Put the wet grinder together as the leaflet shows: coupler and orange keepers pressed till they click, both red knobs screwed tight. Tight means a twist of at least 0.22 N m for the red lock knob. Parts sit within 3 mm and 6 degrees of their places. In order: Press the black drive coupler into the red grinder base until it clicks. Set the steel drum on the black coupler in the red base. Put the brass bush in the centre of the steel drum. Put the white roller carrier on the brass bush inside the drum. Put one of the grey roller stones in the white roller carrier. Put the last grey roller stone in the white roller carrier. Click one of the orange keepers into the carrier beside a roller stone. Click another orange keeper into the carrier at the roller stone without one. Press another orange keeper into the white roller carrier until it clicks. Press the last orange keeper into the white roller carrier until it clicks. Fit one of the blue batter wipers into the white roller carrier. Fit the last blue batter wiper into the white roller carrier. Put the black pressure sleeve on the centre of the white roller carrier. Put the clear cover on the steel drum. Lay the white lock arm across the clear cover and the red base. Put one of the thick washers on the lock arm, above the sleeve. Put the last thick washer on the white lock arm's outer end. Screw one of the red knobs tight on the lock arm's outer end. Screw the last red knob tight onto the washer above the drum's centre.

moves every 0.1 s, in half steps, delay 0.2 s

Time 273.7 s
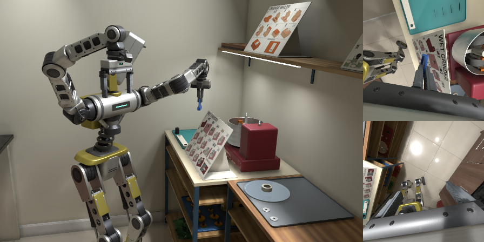C516 R440558548500600500440500420110e377534566 L526601718500600501597501476005e496564655

L520500499500510500500
L541502499500522500500
L563502497500532500500e507478522
L581502497500540500500e509472531
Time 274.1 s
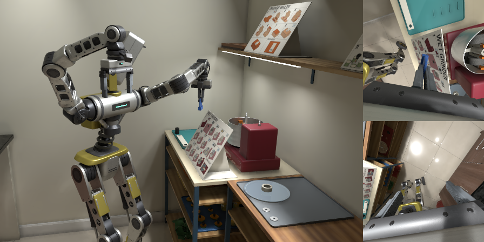C516 R440558548500600500440500420110e377534566 L530601718499600501595501469005e497564656

L598504497499550497500
L609510495499558497500
L614516495498562499500
L609520495500562500500
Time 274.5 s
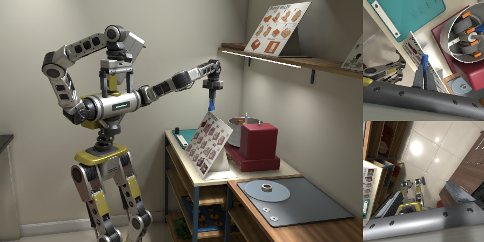C516 R440558548500600500440500420110e377534566 L550602717499600500578501438005e502560665

L605524495499558497500
L598530495499554497500
L578534498499546497500
L554536499499540497500
